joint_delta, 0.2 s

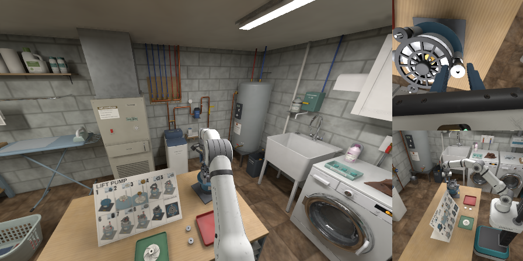R joints 14 48 61 0 71 -126, 726 -171 210, 1 0 -100, 93 37 1, 34. Torso joints 592. Base. Camera 12 121 780, 87 -29 -39, -32 -95 0

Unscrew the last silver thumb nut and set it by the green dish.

R499500501498498791500 B500500500
